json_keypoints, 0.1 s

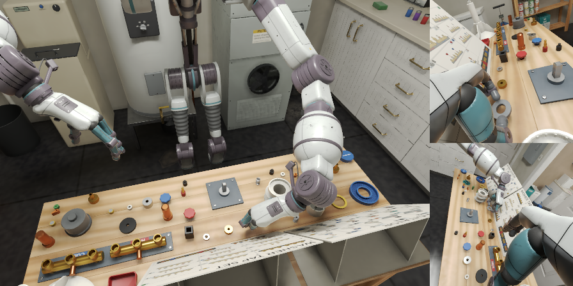R 528 -355 332, 0 1 -100, 53 85 1, 119, tips 21 -14 152, 30 130 154, 6 130 155. L 705 82 36, -25 -6 -97, -24 97 0, 20, tips 24 -29 134, 25 -86 135, 8 -54 85. Camera 1079 -138 835, -68 15 -72, 23 97 -2
{"right": {"points": [527.3, -356.3, 452.3, 491.1, -413.7, 331.4, 564.6, -295.8, 333.3], "thumb": [21.3, -13.6, 151.9], "index": [29.9, 129.6, 153.6], "middle": [5.8, 130.3, 154.5]}, "left": {"points": [735.3, 89.1, 151.7, 700.3, 101.3, 35.7, 709.8, 62.0, 35.8], "thumb": [24.1, -29.2, 133.5], "index": [25.2, -85.8, 135.3], "middle": [8.3, -54.3, 85.2]}}

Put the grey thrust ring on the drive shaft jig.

{"right": {"points": [527.4, -356.4, 452.2, 491.1, -413.8, 331.3, 564.7, -295.9, 333.1], "thumb": [21.2, -13.5, 151.9], "index": [30.0, 129.5, 153.6], "middle": [5.7, 130.2, 154.5]}, "left": {"points": [721.6, 79.5, 190.5, 688.9, 87.1, 74.6, 693.2, 61.5, 74.6], "thumb": [24.6, -34.7, 131.5], "index": [26.2, -79.8, 133.3], "middle": [8.8, -55.4, 82.3]}}
